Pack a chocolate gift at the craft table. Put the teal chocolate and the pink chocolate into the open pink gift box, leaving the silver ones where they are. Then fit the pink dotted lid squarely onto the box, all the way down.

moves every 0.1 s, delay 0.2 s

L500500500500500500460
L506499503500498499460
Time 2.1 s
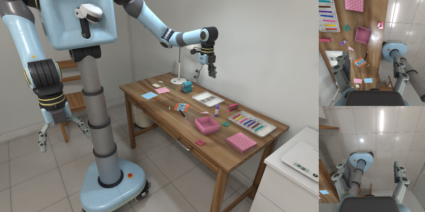C530 R424603371499600500418499443104e382572432 L556604493500600499418500443104e511562557

L517499506499496498460
L531499511498493497462
R500499501 L541500515497490496500
L548499518497488495500
L552499519497487494500
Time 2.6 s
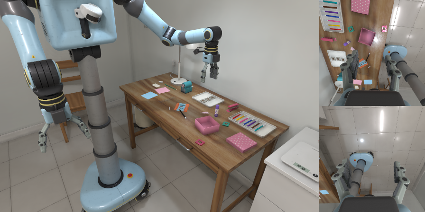C530 R424603371499600500418499443104e382572432 L565604496503600498422501437063e513560558

L553498519497487493500
L553499519497487493500
L551499519497487494500
L548499518497488494500
L540499515498490494500
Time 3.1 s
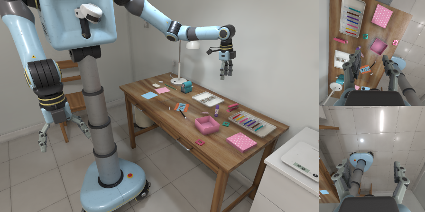C530 R424603371499600500418499443104e382572432 L590604505512599495438503422058e520552558

L530499511498493495500
L517499507499495497500
L508499503
hold
hold
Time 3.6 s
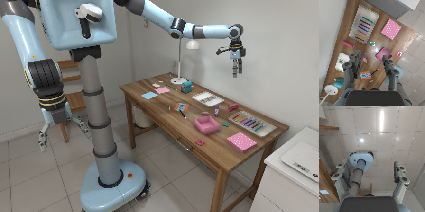C530 R424603371499600500418499442104e382572432 L606604511518598493449504414058e524547552

hold
hold
R500503500 L499502500
R500507499e500507500 L499505500e500507501
R500512500e500512500 L500510500e500512501
R499515500e500517500 L500515500e500517501
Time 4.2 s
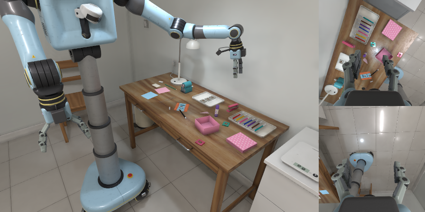C530 R424603371499600500418499443104e382572432 L606604511519598494449504414058e524547551

R500518500e500520500 L500519500e500519500
R499523500e499523500 L499523501e500523500
R500527500e499525501 L500526500e499525500
R500530500e499525502 L500529500e499525499
R500528501e499524502 L500527500e499524499
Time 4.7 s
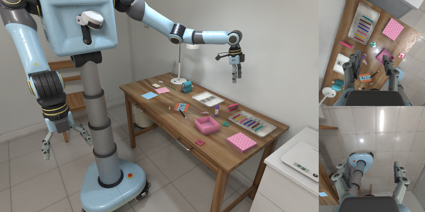C530 R424610371499600500418499443104e382581432 L606611511519598494449504414058e524556551

R499524501e499523501 L500523500e500523500
R499522500e500523500 L500521501e500523501
R499523500e500524500 L499522501e500524501
R500524500e500524500 L499523500e500524501
R500524501e500524500 L500523500e500524500
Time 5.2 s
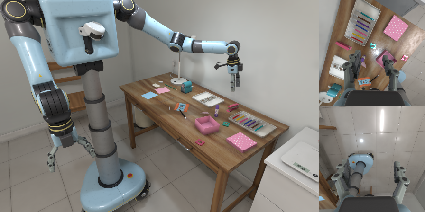C530 R424625371499600500418499443104e381593433 L606625511519598494449504414058e524568551

R500523501e500524500 L500522500e500523500
R499524501e500523500 L500523500e500523501
R499523500e500523500 L499522500e500523501
R499525501e500523500 L499523500e500523500
R499524500501500500500e500522499 L500522500e500523501
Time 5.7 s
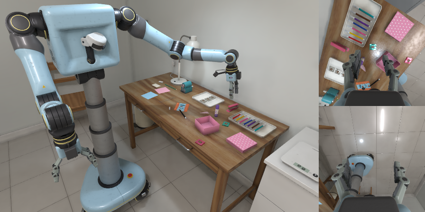C530 R424636371499600500418499443104e381605433 L606636511519598494449504414058e524579551

R499524501e501523499 L500521500e500522501
R499524500e501523500 L500522500e500523501
R500524501500500501500e501523501 L499521500e500523501
R499525501e501523501 L499523501e500523501
R500523501e500523500 L500521501e500522501
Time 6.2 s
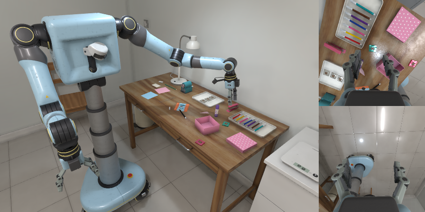C530 R424650371499600501418500442104e381616433 L606648511519598494449504414058e524591551

R499524501501500500500e499523500 L500522501e501522501
R499524501e500523500 L500521500e501522501
R499525501e500524500 L499521500e500523501
R499526501e500524500 L500522500e501523501
R499526501501500501500e500524500 L500522500e501523501
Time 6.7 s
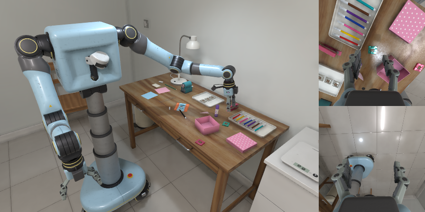C530 R424662371498600502418499442104e381628433 L606660511519598494449504414058e525602552

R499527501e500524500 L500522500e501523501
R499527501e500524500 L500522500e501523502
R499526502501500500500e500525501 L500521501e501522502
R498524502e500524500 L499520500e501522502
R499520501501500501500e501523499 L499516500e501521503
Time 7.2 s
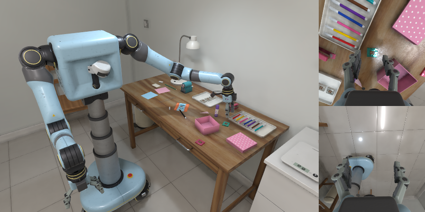C530 R423675372497600503418499442104e381640433 L606671511519598494449504414058e525613552

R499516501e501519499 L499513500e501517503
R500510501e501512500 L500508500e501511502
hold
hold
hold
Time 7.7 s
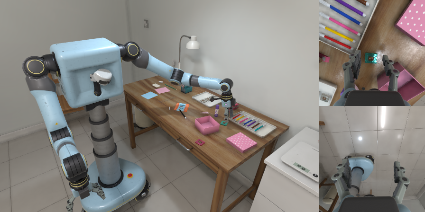C530 R423685372496600504418499442104e381650433 L606679511519598494449504414058e526622554

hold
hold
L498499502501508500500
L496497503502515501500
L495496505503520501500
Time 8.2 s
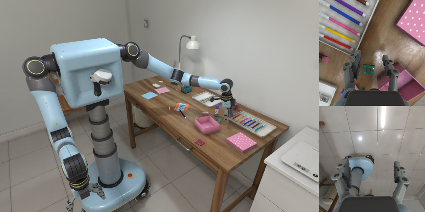C530 R423685372496600504418499442104e381650433 L606679511519598494449504414058e526622554

L494497504502520501500
L494498504502520501500
L494498505503519501500
L495497505503519501500
L494498504502519502500
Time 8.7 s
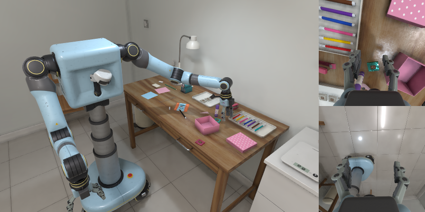C530 R423685372496600504418499442104e381650433 L604678513516598492426506434058e526621557

L494499504502519502500
L494499505503519502500
L494499505503520501500
L494499505502520501500
L494500505502519501500
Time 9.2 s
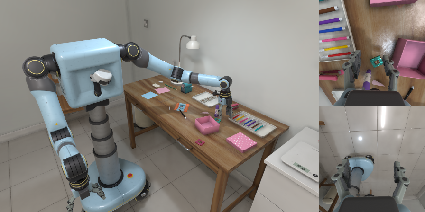C530 R423685372496600504418499442104e381650433 L601677515511599492409507459058e526620559

L495501505503519501500
L494502505503519501500
L494502505502519502500
L494501505502519502500
L495502505503520501500
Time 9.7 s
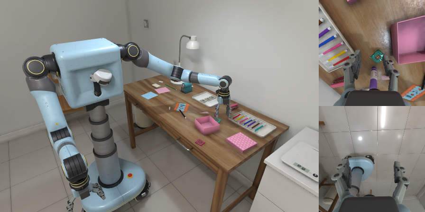C530 R423685372496600504418499442104e381650433 L598677517507600494400506495058e526619561

L495503505503520501500
L495503505503519501500
L495503505502519501500
L495503504502519501500
L495502505503519501500
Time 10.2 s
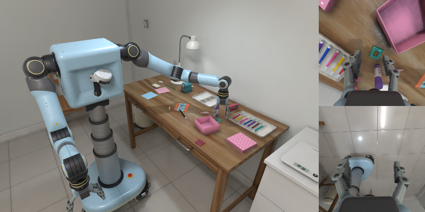C530 R423685372496600504418499442104e381650433 L596678520503600496404504526058e525619561

L495502504503518501500
L497502503502512501500
L498501501
hold
hold
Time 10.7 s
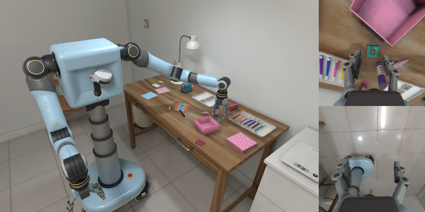C530 R423685372496600504418499442104e381650433 L594680522500600500417500556058e525620562

R499500500
L499504500
L499511500
L498516500
L499517500
L499515500
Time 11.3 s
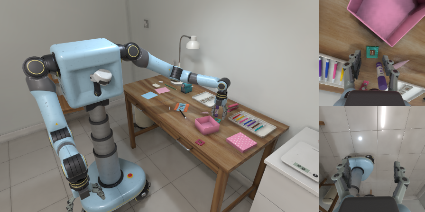C530 R423685372496600504418499442104e381650433 L593682522500600500418500557058e524621562

L499512499
L500507500
hold
hold
hold
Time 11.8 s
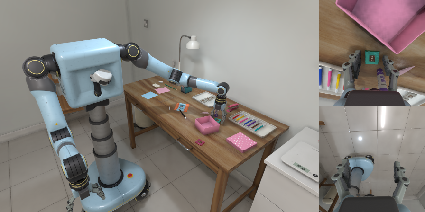C530 R423685372496600504418499442104e381650433 L593689521500600500418500557058e523624559

L499500500500500500477
hold
hold
L500499500
hold
hold
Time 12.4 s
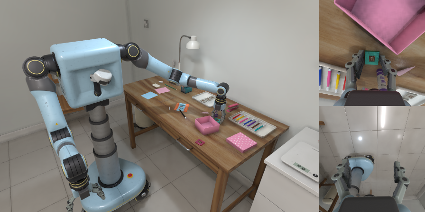C530 R423685372496600504418499442104e381650433 L593689522500600500418500557043e523624559

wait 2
L499487499
L497474497500499500500
L497466497500493500500
L496467496500486501500
L495467494500481501500
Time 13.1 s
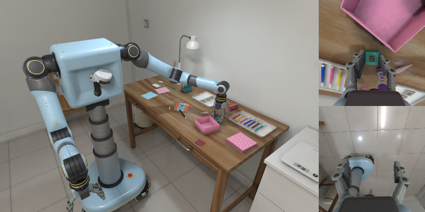C530 R423685372496600504418499442104e381650433 L593684521500600501417500556038e524622561

L493469490500480500500
L489474486500479500500
L485480482500479500500
L483488478500479501500
L481495475500480501500
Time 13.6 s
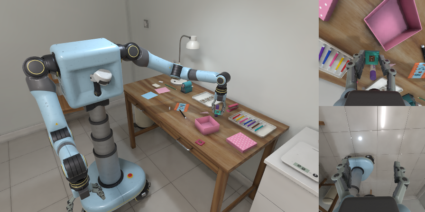C530 R423685372496600504418499442104e381650433 L590670518500600501406500533038e526617564

L481501474500480501500
L481504474500480500500
L481508475500480500500
L481510476500480500500
L484512479499482500500
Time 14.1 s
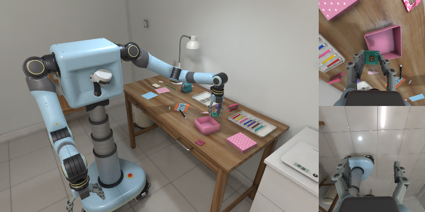C530 R423685372496600504418499442104e381650433 L581667505500600501400500494038e524622559

L487511483499485500500
L492508491500491500500
hold
hold
L500499500
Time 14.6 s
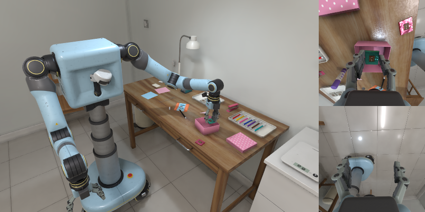C530 R423685372496600504418499442104e381650433 L573672496500600500406500466038e521629553

hold
L500504500
L499511501
L499519502
L499524502
L500525501
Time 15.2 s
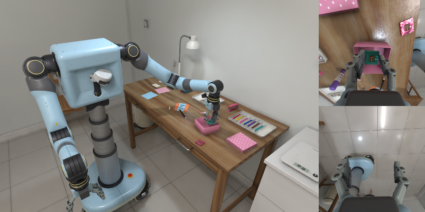C530 R423685372496600504418499442104e381650433 L573674496500600500406500466038e520630553

L499523500
L499518501
L500513501
L500507500500500500510
L500503500500500500508
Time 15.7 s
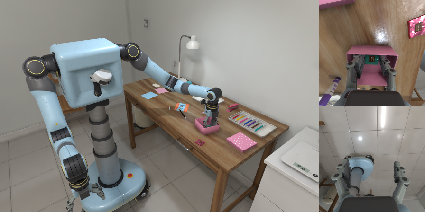C530 R423685372496600504418499442104e381650433 L573685496500600501406500466038e517634552

L500500500
hold
hold
hold
L500491500
L500482500
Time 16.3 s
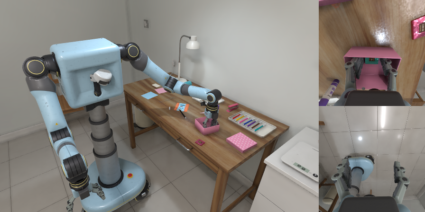C530 R423685372496600504418499442104e381650433 L573687496500600501406500466046e516635551

L500473500
L499470500
L499471501
L498475499499499500512
L494483489498496499500
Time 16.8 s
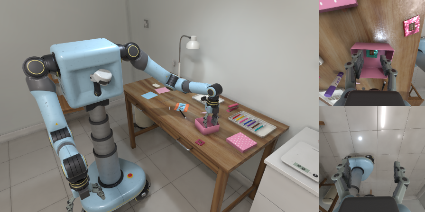C530 R423685372496600504418499442104e381650433 L573677496500600501406500466046e519632553

L488490476497491498500
R500500500 L482496466496487496500
L479498461495485495500
L478503459495485494500
L479508459495485495500
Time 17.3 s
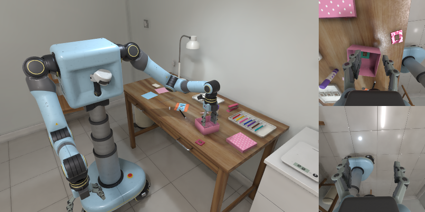C530 R423685372496600504418499442104e381650433 L569670488503600497410502456058e519633550

L481514462495485495500
L484518468495486495500
L487518477496489496500
L491514485497492497500
L496508492
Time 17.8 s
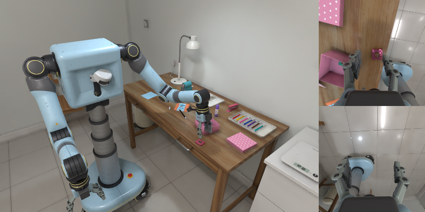C530 R423685372496600504418499442104e381650433 L559676468515598491426505433058e508644536

hold
hold
hold
hold
L499506501
L499513502
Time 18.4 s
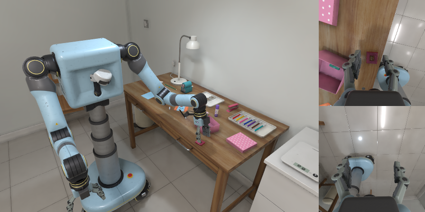C530 R423685372496600504418499442104e381650433 L557679465517598490430505429058e503647533

L499517502
L499516501
L499513500
L500509500
L500504501
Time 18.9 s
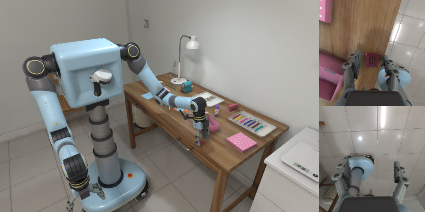C530 R423685372496600504418499442104e381650433 L557686465517598490430505429058e502648534

L500501501
hold
L500499500500500500477
hold
hold
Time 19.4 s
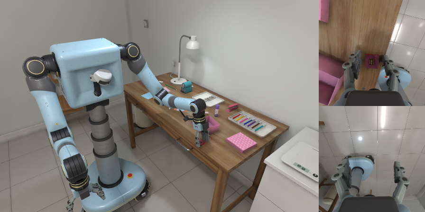C530 R423685372496600504418499442104e381650433 L557687465517598489430505429058e501649534

hold
hold
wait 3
L500488502
L501476505500502500500
L504463512500506500500
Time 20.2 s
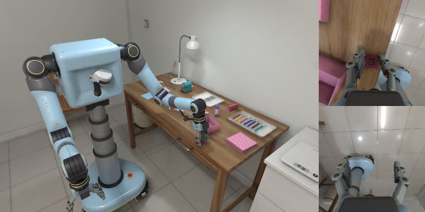C530 R423685372496600504418499442104e381650433 L557687465517598489430505429038e501649534

L507459520500511500500
L512465533500513500500
L515478545500514501500
L517491552500515501500
L518496553500515501500
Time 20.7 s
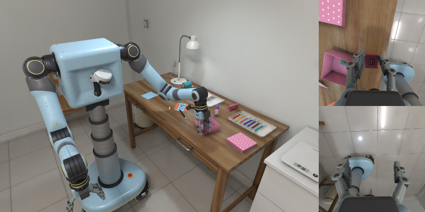C530 R423685372496600504418499442104e381650433 L560672473517598487422505438038e510642544

L517499550500514501500
L515500546500513501500
L512501536500510500500
L509501526500507500500
L504500513
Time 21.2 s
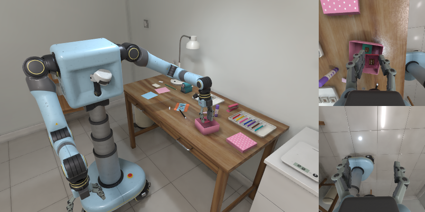C530 R423685372496600504418499443104e381650433 L568670498512598484409505459038e521617576

L502499505
L500499501
hold
hold
hold
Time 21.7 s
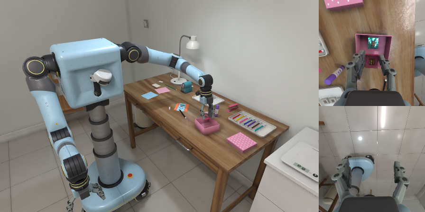C530 R423685372496600504418499442104e381650433 L571670505511598483407505464038e523605582

L500507501
L500516501
L500524501
L500526501
L500525501
L500521501
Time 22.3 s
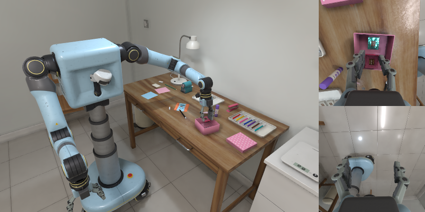C530 R423685372496600504418499442104e381650433 L571676505511598483407504464038e521611581

L500515500
L500511500500500499508
hold
L499502500500500500500
hold
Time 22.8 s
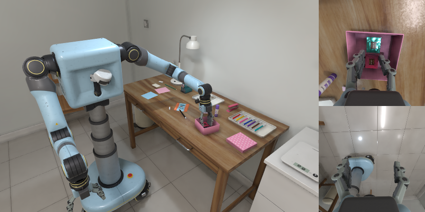C530 R423685372496600504418499442104e381650433 L571686505511598483407505465039e517620578

hold
hold
L500491500
L500482500
L500473500
L500470500
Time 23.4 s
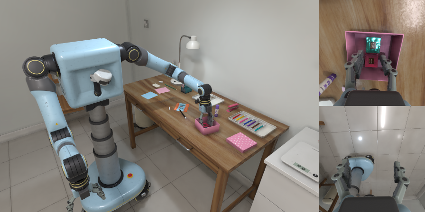C530 R423685372496600504418499442104e381650433 L570685505511598483407505465046e517620578

L500471500
L501475499500500500540
L510483491498499499540
L521489482495498499540
L531496472492498498540
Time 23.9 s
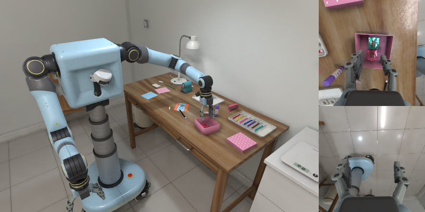C530 R423685372496600504418499442104e381650433 L571671505512598483407505464052e522607582

L537498466491497497533
L539499463490497496500
L539499462490497496500
L540499462490497496500
L541500462491496495500
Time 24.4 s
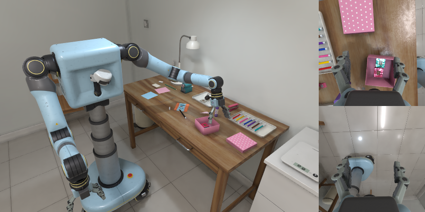C530 R423685372496600504418499442104e381650433 L587669490516594471408503460104e522622565

L541502463491496495500
L540505464490496495500
L537511467490496496500
L531515471492496496500
L523516479494497496500
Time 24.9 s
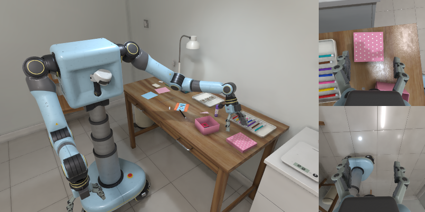C530 R423685372496600504418499442104e381650433 L607670471522587456411500455104e526625539

L516513486496497496500
L508508494
L503503497
hold
L500500500
